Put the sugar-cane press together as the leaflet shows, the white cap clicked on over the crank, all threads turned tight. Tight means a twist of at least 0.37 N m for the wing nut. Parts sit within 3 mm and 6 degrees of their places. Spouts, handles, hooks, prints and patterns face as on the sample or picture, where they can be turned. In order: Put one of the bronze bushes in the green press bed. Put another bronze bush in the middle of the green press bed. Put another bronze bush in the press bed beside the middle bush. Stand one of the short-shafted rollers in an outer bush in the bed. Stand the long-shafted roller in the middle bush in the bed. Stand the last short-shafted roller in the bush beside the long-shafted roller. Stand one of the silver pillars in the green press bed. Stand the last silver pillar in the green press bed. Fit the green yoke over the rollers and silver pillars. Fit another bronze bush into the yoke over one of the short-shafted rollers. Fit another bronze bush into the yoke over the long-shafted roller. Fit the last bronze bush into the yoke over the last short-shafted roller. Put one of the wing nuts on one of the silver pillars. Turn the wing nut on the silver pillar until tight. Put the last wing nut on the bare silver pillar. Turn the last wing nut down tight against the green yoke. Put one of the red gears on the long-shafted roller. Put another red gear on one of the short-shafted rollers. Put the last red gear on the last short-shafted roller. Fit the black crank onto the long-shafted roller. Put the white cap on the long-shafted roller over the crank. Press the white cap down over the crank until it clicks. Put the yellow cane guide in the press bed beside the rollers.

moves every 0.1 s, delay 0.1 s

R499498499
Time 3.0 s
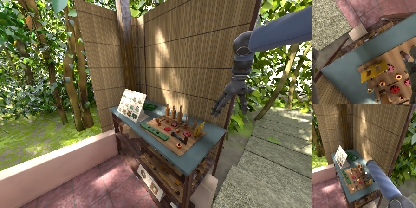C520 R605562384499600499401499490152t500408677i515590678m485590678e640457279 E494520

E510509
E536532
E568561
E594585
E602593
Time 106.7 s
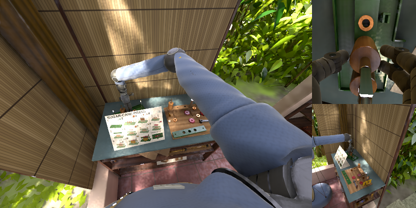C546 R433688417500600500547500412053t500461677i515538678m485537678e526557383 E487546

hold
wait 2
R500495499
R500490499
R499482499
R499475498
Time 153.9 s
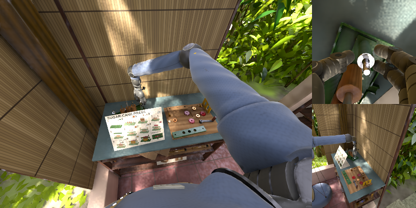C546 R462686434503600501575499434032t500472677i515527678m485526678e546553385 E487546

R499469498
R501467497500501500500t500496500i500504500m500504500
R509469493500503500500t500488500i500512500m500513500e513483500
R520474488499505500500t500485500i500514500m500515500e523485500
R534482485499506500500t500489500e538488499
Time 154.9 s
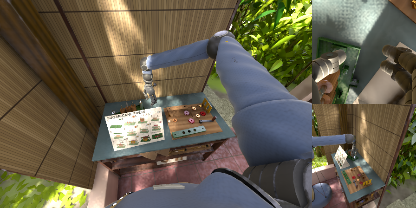C546 R489670423502600502564500424062t500457677i515541678m485542678e576540384 E487546

R547512480499506500500e546506490
R547511478500506500500
R546511477500506500500
R546512475499507500500
R545511474499507500500
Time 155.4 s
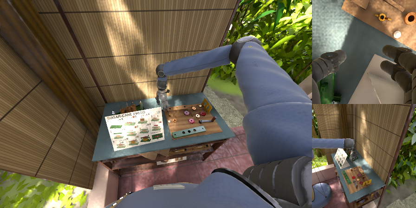C546 R515677411501600501555500416062t500457677i515541678m485542678e603544378 E487546

R544511473500507500500
R543511471500507500500e540507480
R542511470499507500500e541507478
R541511470499507500500e539508477
R541512468500507500500e539509475
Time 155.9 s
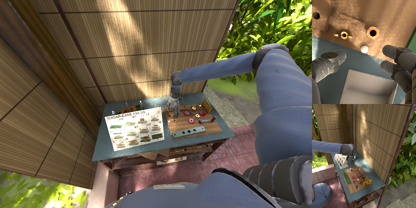C546 R538684397501600500543500410062t500457677i515541678m485542678e626548367 E487546

R540511466500507500500
R539511465500507500500
R537512466500506500500
R535511468499504500500
R531510471499504500500e528505473
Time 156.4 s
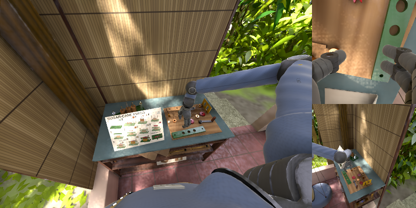C546 R559692379500600501532501405062t500457677i515541678m485542678e648554351 E487546

R526510475500504500500
R519508482500504500500
R513507487499504500500
R508505491500503500500
R506503494500503499500
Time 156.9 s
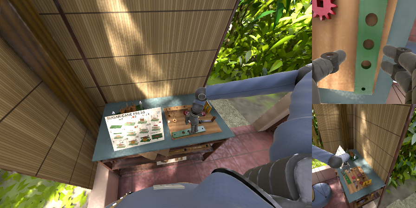C546 R571697369500600500525500403062t500457677i515541678m485542678e659556340 E487546

R503501496
R501500497500501500500
hold
hold
hold
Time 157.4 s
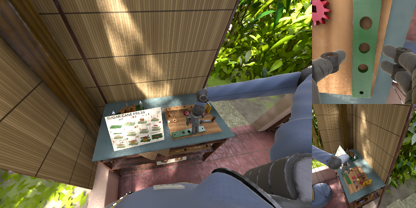C546 R573698368500600500522500402062t500457677i515541678m485542678e661557338 E487546

R499499499
hold
R500499499
hold
R499499499
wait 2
R499502499
R499507499
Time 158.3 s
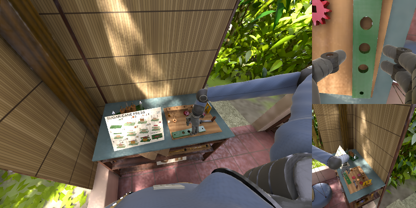C546 R573698368500600500522500402062t500457677i515541678m485542678e661557338 E487546

R500514498
R500519498
R500518498
R500515499
R500510499e498503502
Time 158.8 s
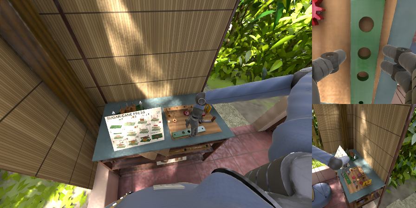C546 R573707368500600500522500402062t500457677i515541678m485542678e659561340 E487546

R499506498
hold
Rt500505500i500496500m500496500
Ri500495500m500495500
Rt500505500
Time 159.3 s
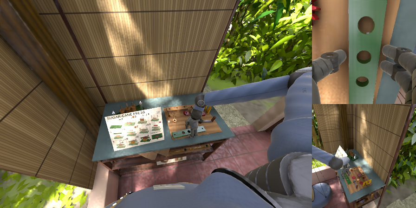C546 R573710368500600500522500403061t500457677i515541678m485541678e658561341 E487546

R500501499t500506500i500495500m500495500
Rt500506500i500495500m500495500
Rt500506500i500495500
Rt500501499i500499500m500501500
Rt500508498i500495499m500495499
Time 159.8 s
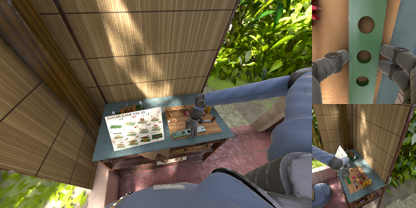C546 R573710368500600500522500402050t500464677i515536678m485536678e658561341 E487546

Rt500516496i500489498m500489498
Rt500522494i500484497m500484497
Rt500520494
Rt500520494i500484496m500484496
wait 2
R499496499
R499491499
R499482499
R499474499
R498463501
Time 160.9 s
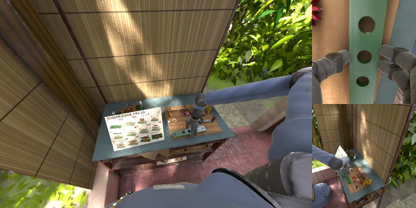C546 R573707367500600500522500402048t500465676i515535678m485535678e659560339 E487546

R496456505e507481494
R492452514e501479501
R489453522e495481506
R485457530499499500500
R482463537500498500500
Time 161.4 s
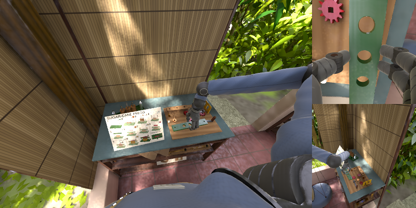C546 R570684375500600500522500403048t500465676i515535678m485535678e659550340 E487546

R480471541500498499500e477485523
R479475544500498500500e474486524
R478477545e474488523
R479477544501499500500e474489522
R476477543501498499500e469489525
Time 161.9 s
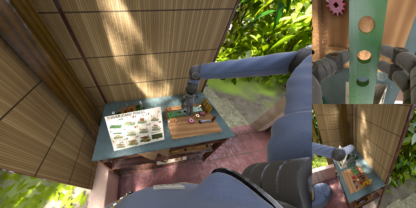C546 R560670396500600499526499403048t500465676i515535678m485535678e648542350 E487546

R473479541e467491525
R468480538501498500500e464493525
R464480534501498500500e463493524
R458481529501497500500e458492525
R453484522501497500500e456493524
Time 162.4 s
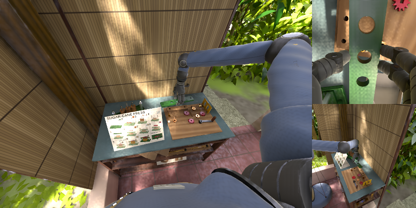C546 R545661419500600499529499404048t500465676i515535678m485535678e630537363 E487546

R450486515501497500500
R448488509501497500500
R447490502501497500500e457496518
R446492497501497500500e453486516
R445493494500497500500e453486514
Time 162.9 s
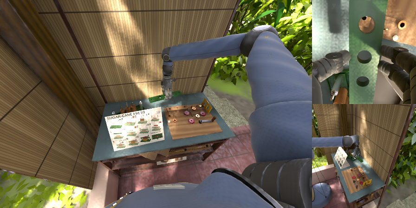C546 R518655427500600500534500406048t500465676i515535678m485535678e606533375 E487546

R445493493500497500500e454495513
R446495491500497500500e458500511
R447495491e457502510
R447495492501498501500e458501508
R446495491501497501500
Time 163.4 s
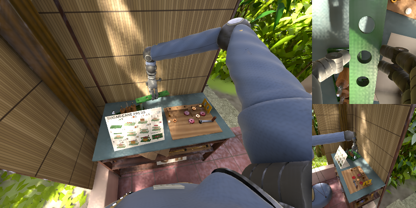C546 R490653423501600499539499408048t500465676i515535678m485535678e582529381 E487546

R446494491500497500500
R445494491500497500500
R445495491500497500500
R447495491501497500500
R448495491501498501500e452504499
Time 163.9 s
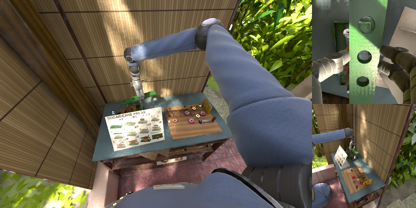C546 R460652419501600499544499410048t500465676i515535678m485535678e556530384 E487546

R450497491500498501500e453503497
R456500492500498500500
R463503494501498500500
R473504495
R483503496
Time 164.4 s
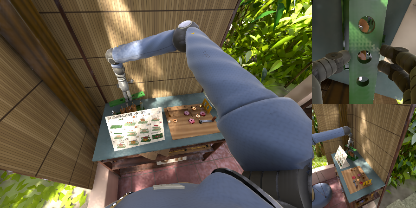C546 R436653416501600500548499412048t500465676i515535678m485535678e533531382 E487546

R489502497
R492501497
R494500497
R496500498
R497499498
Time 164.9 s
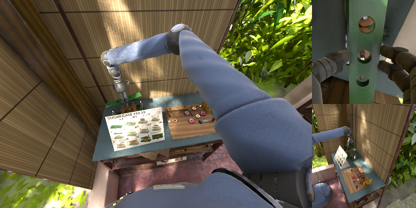C546 R430655415501600500548500412048t500465676i515535678m485535678e527534382 E487546

R498498498
hold
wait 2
R499497499
R499498499
R502500500
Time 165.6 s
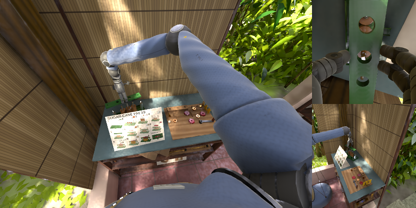C546 R429656415500600500548500412048t500465676i515535678m485535678e527534382 E487546

R504502501
R507505503
R509508504
R507511502
R503513500
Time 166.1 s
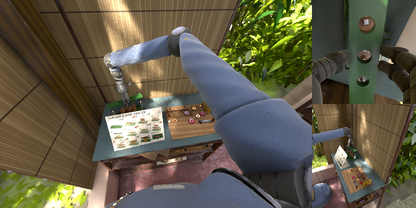C546 R432660417501600500548500412048t500465676i515535678m485535678e529536382 E487546

R499514498
R498514498
R499513499
R500512499
R501509499
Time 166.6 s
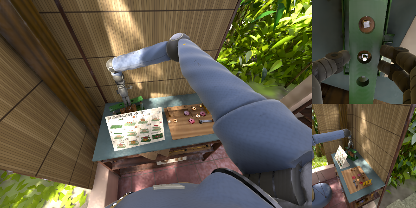C546 R433670417500600500548500412048t500465676i515535678m485535678e528543383 E487546

R500506498
R499503498
R499502498
R499502499
R499503499
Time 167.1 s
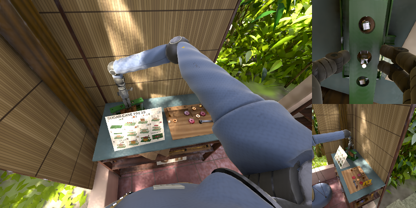C546 R433673417500600500548500412048t500465676i515535678m485535678e528545383 E487546

R499506499
R500509499
R500511498
R499510498e495508500
R499507499e494506499
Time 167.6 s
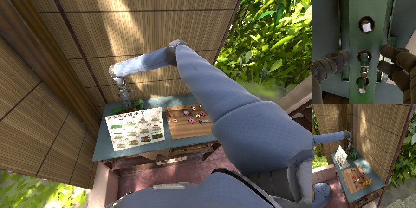C546 R433680417500600500548500412048t500465676i515535678m485535678e527549383 E487546

R499503499e495503500
Re497504500
hold
hold
hold
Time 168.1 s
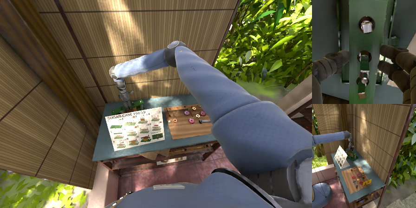C546 R433681417500600500548500412048t500465676i515535678m485535678e526550383 E487546

R499499499t500515496i500488497m500488497
Rt500505499i500496499m500496499
Rt500499500i500501500m500501500
Rt500498500i500502500m500502500
Rt500497500i500503500m500503500
Rt500496500i500504500m500504500
Rt500495500i500504500m500504500
Ri500502500m500502500
